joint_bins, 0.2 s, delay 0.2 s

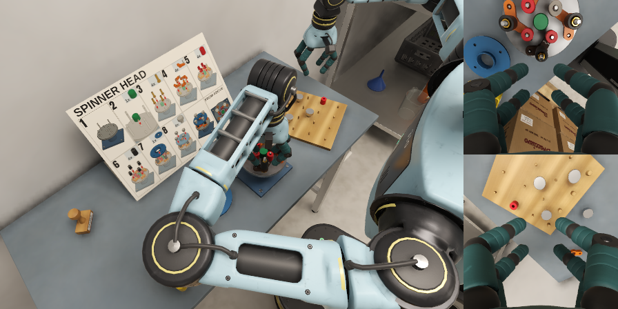R joints 95 72 -87 120 95 -96 6, 406 -284 176, 0 0 -100, 74 67 0, 32, tips 19 -24 131, 19 24 131, -19 24 131, -19 -23 131. L joints 87 33 -78 121 -87 100 -60, 359 65 179, 0 0 -100, -85 -53 0, 27, tips 18 22 131, 19 -22 131, -19 -22 131, -19 22 131. Torso joints 663. Base. Camera 184 406 739, 36 -44 -82, -82 -57 -5

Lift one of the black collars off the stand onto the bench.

128 128 128 128 128 128 128 73 128 128 128 128 128 128 128 128 128 128 128 128 125 129 125 129 123 125 128 64 128 128 128 128 128 128 128 128 128 128 128 128 128 128 128 128
